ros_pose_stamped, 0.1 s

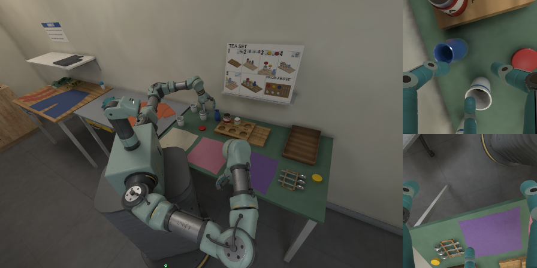R 409 -190 197, 0 0 -100, 0 100 0, 142, tips 0 -82 147, 71 41 147, -71 41 147. L 446 551 124, 26 1 -97, -41 -90 -12, 64, tips 0 41 146, 35 -20 146, -35 -20 146. Base. Camera 271 -587 892, 6 75 -66, 97 -19 -13
right_pose: {position: {x: 0.4090, y: -0.1898, z: 0.1973}, orientation: {x: 0.000, y: -1.000, z: 0.000, w: 0.001}}
right_gripper: {position: 0.1421}
right_thumb: {thumb_x: 0.0000, thumb_y: -0.0818, thumb_z: 0.1467}
right_index: {index_x: 0.0707, index_y: 0.0408, index_z: 0.1467}
right_middle: {middle_x: -0.0707, middle_y: 0.0408, middle_z: 0.1467}
left_pose: {position: {x: 0.4463, y: 0.5513, z: 0.1237}, orientation: {x: -0.967, y: 0.219, z: -0.128, w: 0.034}}
left_gripper: {position: 0.0644}
left_thumb: {thumb_x: 0.0000, thumb_y: 0.0406, thumb_z: 0.1462}
left_index: {index_x: 0.0347, index_y: -0.0198, index_z: 0.1465}
left_middle: {middle_x: -0.0347, middle_y: -0.0198, middle_z: 0.1464}
base: {forward: 0.0000, left: 0.0000, turn_left: 0.000}

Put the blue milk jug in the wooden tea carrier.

right_pose: {position: {x: 0.4095, y: -0.1901, z: 0.1971}, orientation: {x: 0.000, y: -1.000, z: 0.000, w: 0.001}}
left_pose: {position: {x: 0.4676, y: 0.5565, z: 0.1200}, orientation: {x: -0.965, y: 0.229, z: -0.126, w: 0.038}}
left_gripper: {position: 0.0649}
left_thumb: {thumb_x: 0.0000, thumb_y: 0.0404, thumb_z: 0.1462}
left_index: {index_x: 0.0347, index_y: -0.0200, index_z: 0.1465}
left_middle: {middle_x: -0.0346, middle_y: -0.0200, middle_z: 0.1464}
base: {forward: 0.0001, left: 0.0000, turn_left: 0.000}
